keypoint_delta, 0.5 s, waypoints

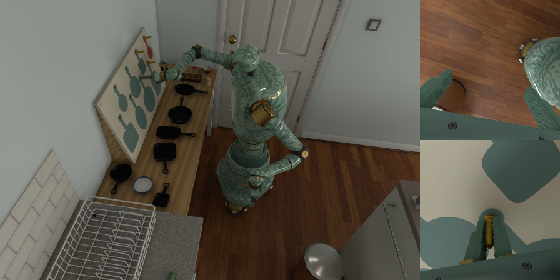R -372 1144 1582, -96 25 15, 26 48 84, 11. L 306 1522 951, -2 100 0, 2 0 100, 110. Base. Camera 2218, 3 73 68, 100 -4 0

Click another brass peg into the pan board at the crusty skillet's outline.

R483504503502506510497496491 L500500500 B500500500
